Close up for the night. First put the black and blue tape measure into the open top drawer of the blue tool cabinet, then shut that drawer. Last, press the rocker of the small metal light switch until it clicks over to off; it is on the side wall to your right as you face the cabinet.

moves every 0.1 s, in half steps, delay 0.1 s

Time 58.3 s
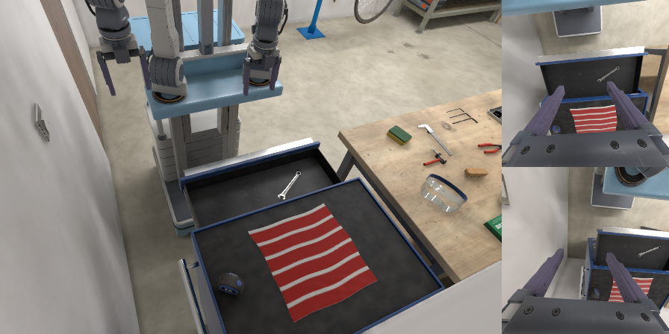C552 R430636419500600500593500538080e440582491 L520650447500600500593500538080e525582520

hold
R506506492498498498500
R512516480496496496500
R526532460492492492500
R540548438488488488500
R552562420484484486500
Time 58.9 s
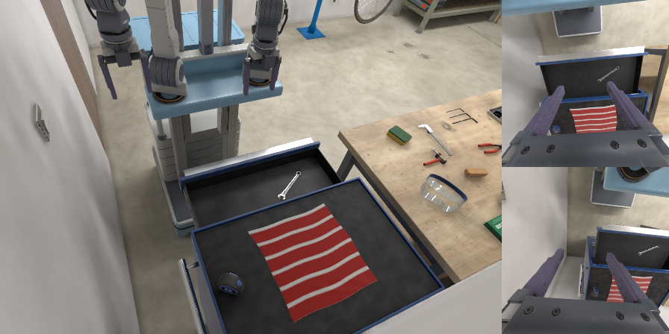C552 R432638417502600498592499540080e440582490 L520650447500600500593500538080e525582520

R562572408482482484500
R563576402480482482500
R565578400478482480500
R565578400478482480500
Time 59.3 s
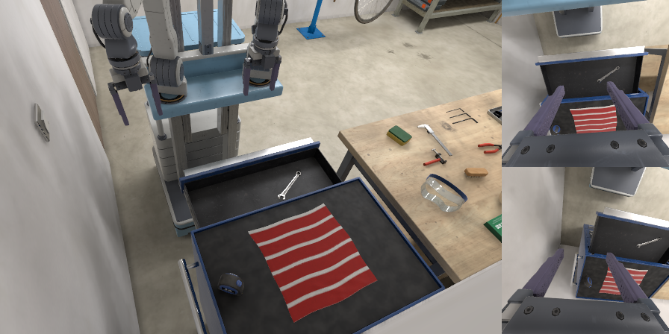C552 R442650401512599489587495550080e439582479 L520650447500600500593500538080e525582520

R567578400478480480500
R567578398478480482500
R565578398478480482500
R565578398478480480500
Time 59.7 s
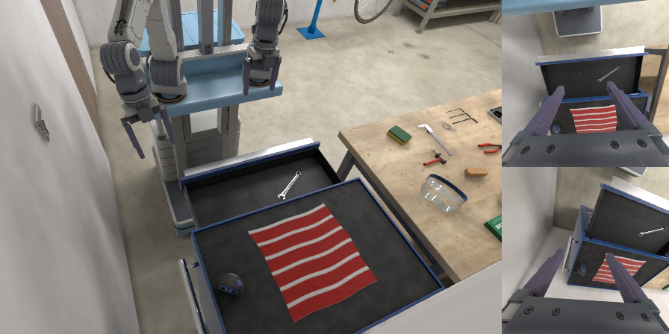C552 R452661386523595481581492558080e439584470 L520650447500600500593500538080e525582520

R565576400478480480500
R565576400476482480500
R565576400476482480500
R565576400478482480500
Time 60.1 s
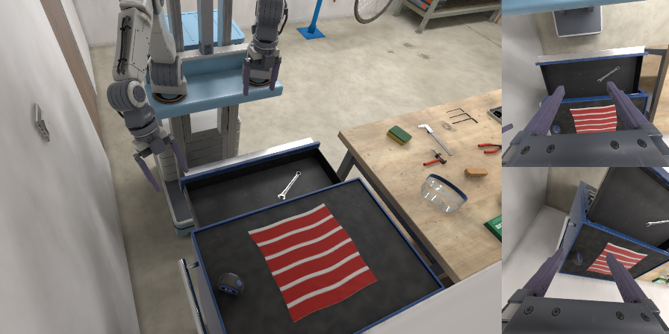C552 R464676368537589472572492569080e440590451 L520650447500600500593500538080e525582520

R565576398478480482500
R567576400478480482500
R567576400476480480500
R565576400478482480500
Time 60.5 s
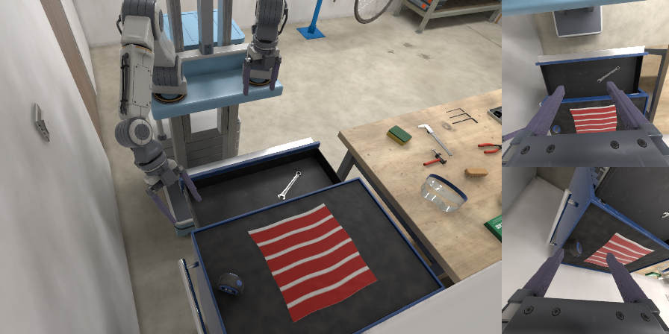C552 R475688352549581467563493577080e442601434 L520650447500600500593500538080e525582520

R565576400478482480500
R565574402478482480500
R563570406478482482500
R556562418480484484500
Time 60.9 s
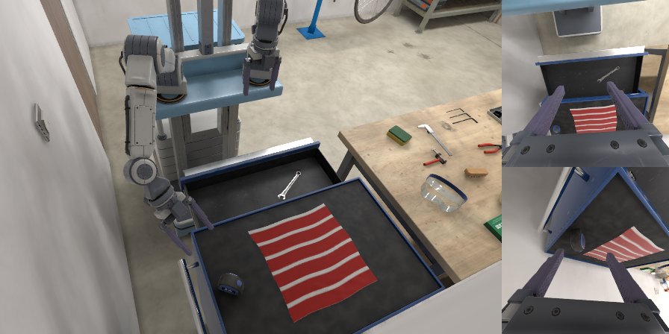C552 R485700336560571465554496584080e443618419 L520650447500600500593500538080e525582520

R544548434484486486500
R530532456488490490500
R516516476
R508506490
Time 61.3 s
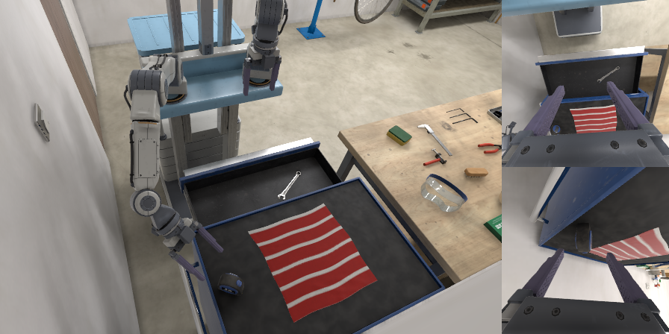C552 R492708326568564464547499588080e445631412 L520650447500600500593500538080e525582520

hold
hold
hold
R510510496
